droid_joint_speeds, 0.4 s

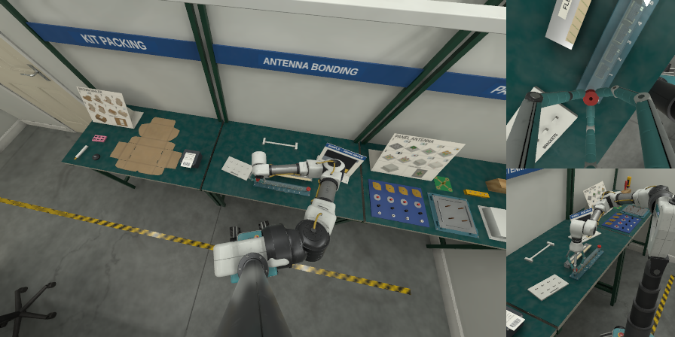R joints 65 43 -94 121 64 -83 -75, 446 -111 62, -1 0 -100, -91 40 1, 20, tips 0 -16 198, 15 7 199, -14 8 199. Torso joints 456. Base. Camera 40 -18 1159, 41 -6 -91, -16 -99 0

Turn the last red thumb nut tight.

[-0.22, -0.01, 0.25, -0.01, -0.08, -0.14, 1.97, 0.81, 0.000, 0.004, -0.002, -0.004, -0.002, -0.003, 0.005, -0.004, -0.005, 0.000, 0.000, 0.000, 0.000]
